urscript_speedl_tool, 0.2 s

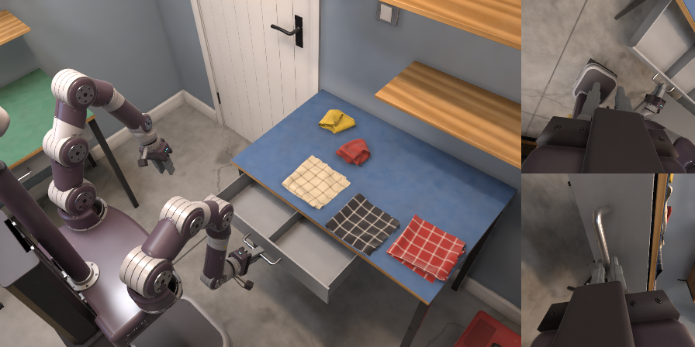R -132 1392 804, 65 43 63, 30 -91 30, 12. L -440 1138 1011, 14 99 -3, 93 -14 -34, 30. Base. Camera 2066, -7 76 65, 100 9 0

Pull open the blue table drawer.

speedl(in_tool([0.000, -0.010, -0.022, 0.00, 0.00, 0.00]), a=5) # right
rq_move(255) # right
speedl(in_tool([0.000, 0.000, 0.000, 0.00, 0.00, 0.00]), a=5) # left
rq_move(174) # left
set_base([0.000, 0.000, 0.00])
